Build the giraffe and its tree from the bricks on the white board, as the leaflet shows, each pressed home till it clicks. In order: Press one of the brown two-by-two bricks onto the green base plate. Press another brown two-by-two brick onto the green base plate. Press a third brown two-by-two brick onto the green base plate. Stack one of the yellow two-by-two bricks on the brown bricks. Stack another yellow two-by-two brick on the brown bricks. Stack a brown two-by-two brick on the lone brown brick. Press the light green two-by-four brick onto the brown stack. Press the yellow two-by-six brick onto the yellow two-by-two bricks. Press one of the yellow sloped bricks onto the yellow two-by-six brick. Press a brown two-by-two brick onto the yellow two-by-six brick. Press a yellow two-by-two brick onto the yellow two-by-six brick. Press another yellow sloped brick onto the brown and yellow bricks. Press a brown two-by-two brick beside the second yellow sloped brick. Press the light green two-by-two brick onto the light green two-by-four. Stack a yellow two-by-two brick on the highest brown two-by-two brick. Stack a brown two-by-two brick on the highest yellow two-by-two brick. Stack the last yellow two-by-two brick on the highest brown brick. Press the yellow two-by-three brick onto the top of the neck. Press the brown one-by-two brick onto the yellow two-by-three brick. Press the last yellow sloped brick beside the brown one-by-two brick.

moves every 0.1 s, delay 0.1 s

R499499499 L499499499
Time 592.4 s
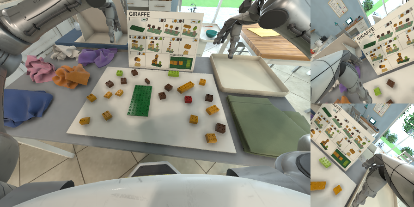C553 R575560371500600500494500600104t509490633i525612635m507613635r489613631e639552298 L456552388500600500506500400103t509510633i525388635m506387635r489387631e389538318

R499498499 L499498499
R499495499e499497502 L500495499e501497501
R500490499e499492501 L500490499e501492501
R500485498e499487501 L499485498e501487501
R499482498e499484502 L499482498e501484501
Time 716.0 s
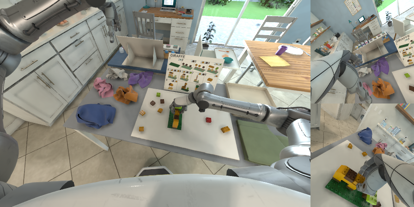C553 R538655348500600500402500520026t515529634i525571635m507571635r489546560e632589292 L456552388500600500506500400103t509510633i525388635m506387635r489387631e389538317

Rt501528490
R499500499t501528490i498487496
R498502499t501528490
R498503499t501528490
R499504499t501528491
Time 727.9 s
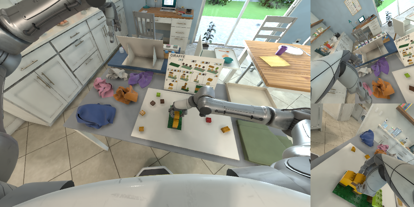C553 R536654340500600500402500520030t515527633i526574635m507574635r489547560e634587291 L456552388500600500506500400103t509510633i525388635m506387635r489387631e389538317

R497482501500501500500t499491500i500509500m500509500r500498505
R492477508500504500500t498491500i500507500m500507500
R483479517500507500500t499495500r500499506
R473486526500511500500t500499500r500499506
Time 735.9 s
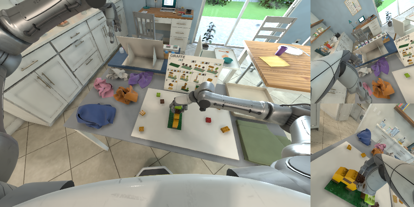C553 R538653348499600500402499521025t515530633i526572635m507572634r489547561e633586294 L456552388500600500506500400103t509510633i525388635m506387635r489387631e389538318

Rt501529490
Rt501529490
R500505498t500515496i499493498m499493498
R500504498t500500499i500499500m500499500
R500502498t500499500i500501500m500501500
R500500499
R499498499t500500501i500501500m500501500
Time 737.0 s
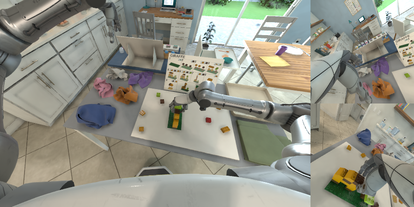C553 R538651348499600500402499521035t514526634i526576635m507577634r489547561e633585294 L456552388500600500506500400103t509510633i525388635m506387635r489387631e389538318

R489484519500499499500r500497507
R483489531500498499500m499501501r500499506
R477496540
R474504547501498500500r500500503
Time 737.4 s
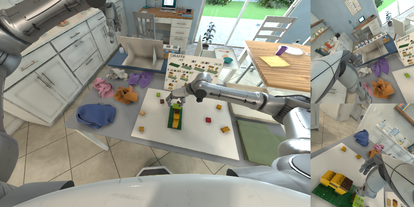C553 R533645358500600499402500519046t514519634i526582635m507582635r489543569e628583301 L456552388500600500506500400103t509510633i525388635m506387635r489387631e389538318

R471511553501498500500
R470518556501498500500
R469523556501498500500
R471525551501498500500
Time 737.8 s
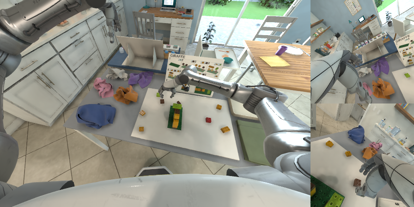C553 R520651381500600499401500516046t514519634i526582635m507582635r489543571e610587316 L456552388500600500506500400103t509510633i525388635m506387635r489387631e389538317

R475525546
R480523538502499500500
R483520531
R489516520
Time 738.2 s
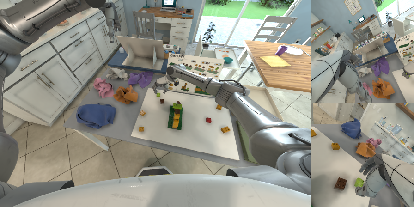C553 R511661398499600498401499514046t514520634i526582635m507582635r489543571e584590327 L456552388500600500506500400103t509510633i525388635m506387635r489387631e389538317

R494514510502500499500
R499511503
R501506500
R501502499
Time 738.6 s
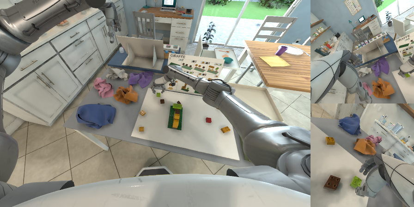C553 R508668404500600499401500513046t514520634i526582635m507582635r489543571e571591329 L456552388500600500506500400103t509510633i525388635m506387635r489387631e389538317

hold
hold
hold
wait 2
R502498497
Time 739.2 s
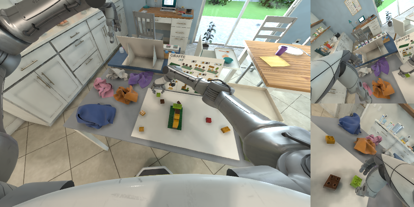C553 R508668404500600500401500513046t514520634i526582635m507582635r489543571e570591329 L456552388500600500506500400103t509510633i525388635m506387635r489387631e389538317

hold
hold
hold
R501505498t500501501i500499501m500498500
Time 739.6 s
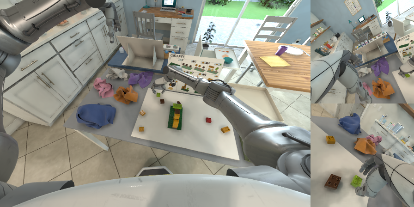C553 R508668404500600500401500513046t514520634i526582635m507582635r489543571e571591329 L456552388500600500506500400103t509510633i525388635m506387635r489387631e389538317

R501511498t501504501i500495501m500494500
R500511498t501508500i500492500m500491500
R500507498t502510500i500490500m500490500
R501503498t501505500m500495500
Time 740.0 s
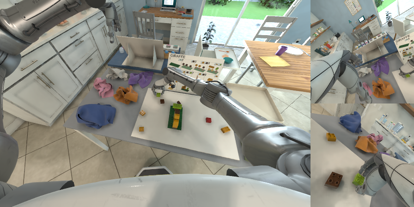C553 R508672404500600500401500513038t514523634i526578636m507577636r489543571e568592329 L456552388500600500506500400103t509510633i525388635m506387635r489387631e389538317

Rt501504500i500494500m500495500
Rt500505499i499497499m500496499
R501499498t501518495i498492497m500491496r500500497
R501498498t503530489i498487495m500486493
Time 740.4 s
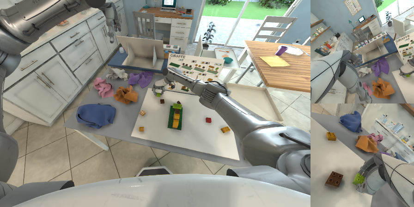C553 R508673404500600500401500513028t515528635i526572636m507572636r489543571e567593329 L456552388500600500506500400103t509510633i525388635m506387635r489387631e389538317

R501496498t503530489i498486495r500500497
R502488497t503531488i498484495m499484493r500500497
R504481494t503531489m499483494r500500497e516493502
R511476486t503531489r500500497
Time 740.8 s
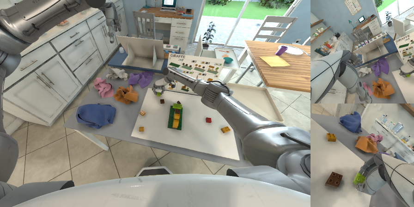C553 R509670404500600500401500513026t515530634i525572635m507572635r489543567e570592328 L456552388500600500506500400103t509510633i525388635m506387635r489387631e389538317

R520473477500501500500t503530489r500501497
R530470467500502500500t503529490m499484494r500501497
R536468460499502501500t502528490i499486496m498485494r500501497
R539470455499502501500t502527491m498486494r500501497
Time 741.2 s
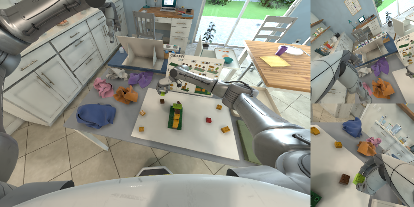C553 R518659393501600501401500515026t515529634i525571635m508571635r489544563e591589325 L456552388500600500506500400103t509510633i525388635m506387635r489387631e389538317

R540474454499502501500t502526491i499487496
R539485456498502500500t502525492i498487497r500501499e549487471
R536495460498502500500t502525492i498488497m500487495r500502499
R528503467t502524492
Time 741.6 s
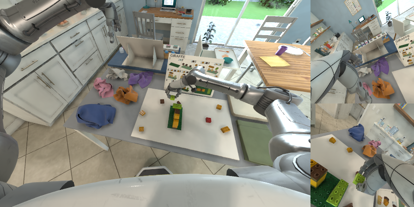C553 R534650375500600501402500519026t515529634i526571635m506571635r489545561e617584312 L456552388500600500506500400103t509510633i525388635m506387635r489387631e389538317

R522508475499501500500t502524492
R513511485t501523493
R505511493t501522493m499488495
R500508497t501522494i499489497
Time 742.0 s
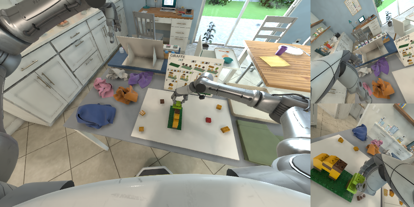C553 R542654367500600500402500520026t515529634i526571635m507571635r489547560e627584303 L456552388500600500506500400103t509510633i525388635m506387635r489387631e389538318

R499504499t501522494
Rt501523493
Rt501523493m500489496
Rt501523493
Rt501524493
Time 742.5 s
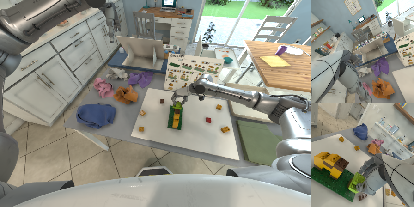C553 R542656366500600500402500520026t515529634i526571635m506571635r489547560e627585302 L456552388500600500506500400103t509510633i525388635m506387635r489387631e389538317

Rt501524493m499488496
Rt501524493
Rt501524493
Rt501523493m500488495
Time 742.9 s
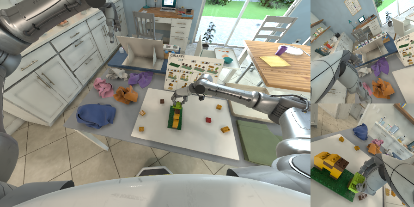C553 R542656366500600500402500520026t515529634i526571635m506571635r489547560e627585302 L456552388500600500506500400103t509510633i525388635m506387635r489387631e389538317

R498499500t501523493
Rt501522493
Rt501523493
Rt501523493m499489496
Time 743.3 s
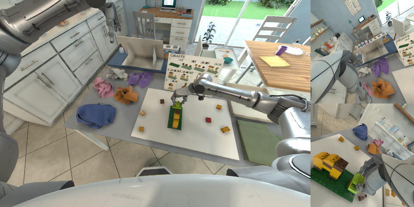C553 R542656367500600500402500520026t515529634i526571635m507571635r489547560e626585303 L456552388500600500506500400103t509510633i525388635m506387635r489387631e389538317

Rt501523493
Rt501523493
Rt501523493
Rt501523493
Rt501523493
R499499499t501523493
R499500499t501523493
R498502500t501523493
R499504500t501523493
R500505499t501523493
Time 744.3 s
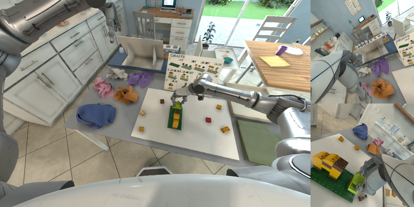C553 R542656367500600500402500520026t515529634i526571635m507571636r489547560e626585303 L456552388500600500506500400103t509510633i525388635m506387635r489387631e389538317

R501506498t501523493
R501507497t501523493m500488495
R501507497t501524492i498489497
R501506498t501524492
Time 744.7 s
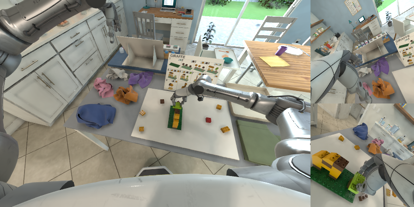C553 R542657367500600500402500520026t515529634i526571635m507571635r489547560e626586303 L456552388500600500506500400103t509510633i525388635m506387635r489387631e389538318

Rt501525492i498488497
Rt502528491i498487496m499486495
Rt502529490i498486496
R501505498t501515496i499493498m499492497
R500504498t500499500i500500501m500499500
R500502498i500501500m500501500
R500500499i500501500
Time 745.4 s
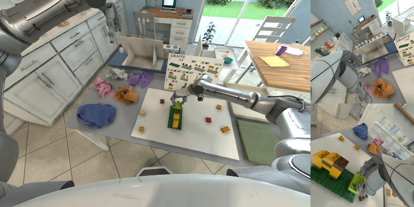C553 R542658367500600500402500520027t515528634i526571635m507571635r489547560e626586303 L456552388500600500506500400103t509510633i525388635m506387635r489387631e389538318

R500498499t500500499i500501500m500501500
R500496498t500499500i500501500m500501500
R501491498t499496500i500505500m500505500
R502484499t499492500i500509499m500510499r500498505
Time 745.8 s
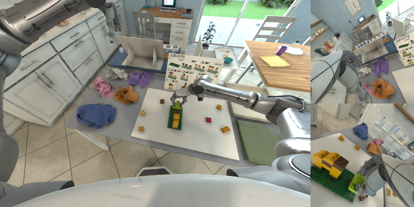C553 R542657367500600500402500520031t515526634i526573636m507573635r489547560e626586303 L456552388500600500506500400103t509510633i525388635m506387635r489387631e389538317

R510479500500501500500t499494500m500508500
R523478501500503500500i500505500r500499506
R537481501500504500500r500499506
R550486502500505500500r500499505
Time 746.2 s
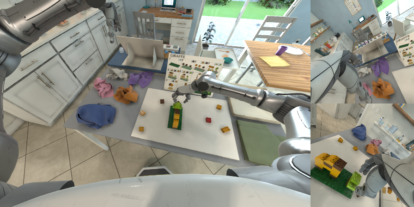C553 R547650367500600500402500522046t514520634i526582635m507582635r489545565e630581301 L456552388500600500506500400103t509510633i525388635m506387635r489387631e389538317

R560494502499506500500r500498504
R567501503499506500500r500499502e519483480
R570508503500507500500e516488480
R571513504500507500500e512495481
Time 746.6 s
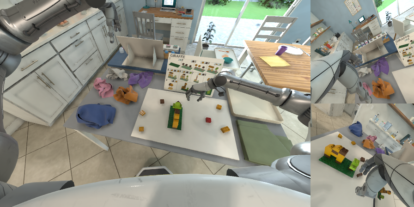C553 R571647369500600500405500530047t513519634i526582636m507582635r489543571e640572291 L456552388500600500506500400103t509510633i525388635m506387635r489387631e389538317

R570518504500507500500e507501486
R568522503500507499500
R562523502500506499500
R555522502500506499500
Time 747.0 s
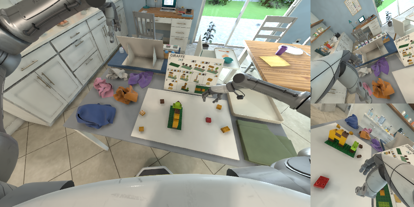C553 R601654371499600500408499540047t513519634i526582636m507582635r489543571e644572284 L456552388500600500506500400103t509510633i525388635m506387635r489387631e389538317

R545519502500505499500
R536517501500504499500
R525514501
R514513500500501499500
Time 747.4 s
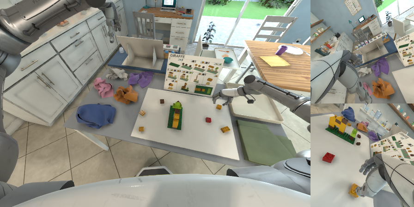C553 R622663372499600500411499546047t513519634i526582636m507582635r489543571e642577283 L456552388500600500506500400103t509510633i525388635m506387635r489387631e388538317

R505510499
R500506499
hold
hold
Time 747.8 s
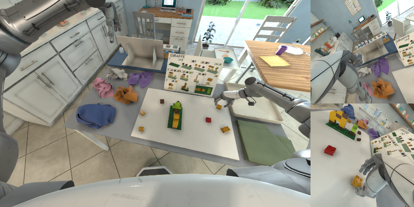C553 R626668372499600500412499547047t513519634i526582636m507582635r489543571e640581285 L456552388500600500506500400103t509510633i525388635m506387635r489387631e389538317

hold
hold
R500505499t500503500i500496500m499496500
R500511499t501506500i500493500m499493500e493506508
R499511499t501509501i500490500m500490500
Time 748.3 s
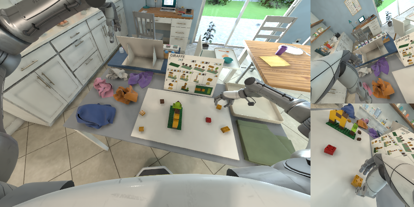C553 R626669372499600500412499547046t514520634i526582636m507582635r489543571e640581285 L456552388500600500506500400103t509510633i525388635m506387635r489387631e389538317

R499506500t502510501i500494500m500490500
R498503499t501508500i500494500m500495500
Rt500501500i500498500m500499500
Rt501512496i499493498m500495497r500500499
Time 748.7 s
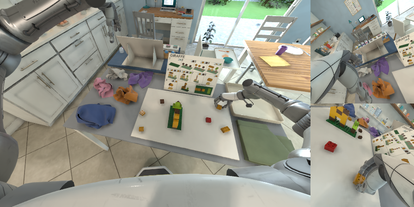C553 R626673372499600500412499547029t515528635i526573636m507572636r489543571e638583286 L456552388500600500506500400103t509510633i525388635m506387635r489387631e389538317

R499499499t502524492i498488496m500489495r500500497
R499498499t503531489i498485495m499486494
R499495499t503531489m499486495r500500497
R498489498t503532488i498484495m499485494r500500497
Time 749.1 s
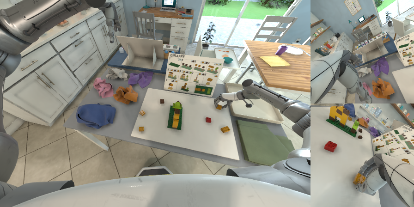C553 R626673372499600500412499547026t515529634i526571635m507571635r489543569e638583286 L456552388500600500506500400103t509510633i525388635m506387635r489387631e389538317

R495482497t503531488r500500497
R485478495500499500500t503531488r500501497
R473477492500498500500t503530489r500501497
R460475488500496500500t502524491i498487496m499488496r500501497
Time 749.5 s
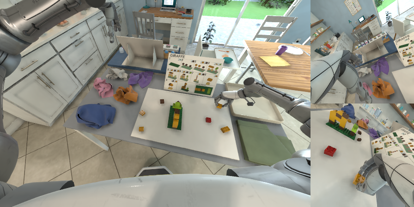C553 R625668372500600500412500547025t515530634i526571635m507572635r489543565e641579284 L456552388500600500506500400103t509510633i525388635m506387635r489387631e389538317

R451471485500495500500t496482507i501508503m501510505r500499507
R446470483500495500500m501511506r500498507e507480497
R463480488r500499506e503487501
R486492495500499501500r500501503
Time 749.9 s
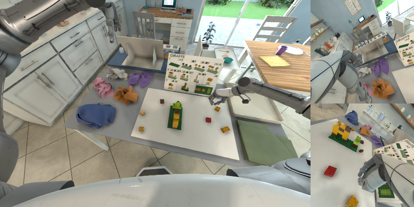C553 R604656366501600500409501541009t517540632i525566634m507565634r489543569e646570280 L456552388500600500506500400103t509510633i525388635m506387635r489387631e389538317

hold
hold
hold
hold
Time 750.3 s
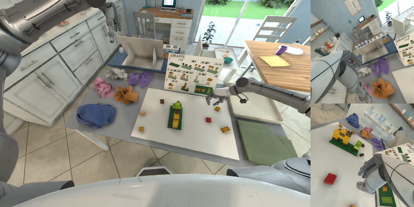C553 R601654365500600500408500540019t516533634i526568635m507568635r489544571e646569280 L456552388500600500506500400103t509510633i525388635m506387635r489387631e389538317

R513503500500506500500t500498500i500501500m500501500
R530510503500513500500t499495500i500505500m500505500
R542519505500518500500t499492500i500508500m500508500
R545525505500519499500t498490500i500511500m500511500
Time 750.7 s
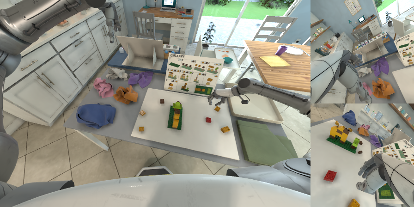C553 R607656366500600500412500548022t515531634i526570635m507570635r489544572e647569278 L456552388500600500506500400103t509510633i525388635m506387635r489387631e389538317

R533524503500514499500t498491500i500509500m500509500
R517519501501507499500
R506511500501503499500
R501504499
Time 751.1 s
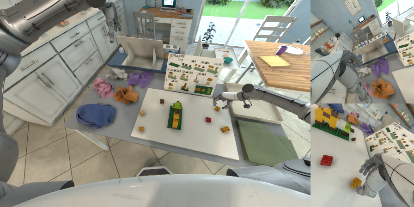C553 R621666368500600499424500565044t514521634i526581635m507581635r489544572e646574277 L456552388500600500506500400103t509510633i525388635m506387635r489387631e388538317

hold
hold
R499499499
hold
